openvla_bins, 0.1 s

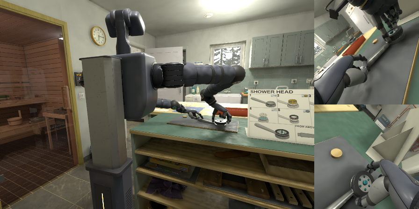R 448 116 1040, 3 99 16, 94 2 -34, 82, tips 15 -2 124, 24 95 126, 6 95 125, -10 40 64, -21 38 58. L 296 133 1154, 38 89 26, -87 44 -24, 0, tips 33 -78 95, 29 -110 121, 5 -40 64, -10 -38 59, -22 -37 55. Base. Camera 345, -3 -99 -16

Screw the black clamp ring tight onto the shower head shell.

128 128 128 126 89 122 219 128 128 128 128 128 128 128 128 128 128 128 128 128 128 128 128 128 128 128 128 128 0 128 128 128 128 128 128 128 128 128 128 128 128 128 128 128 128 128 128
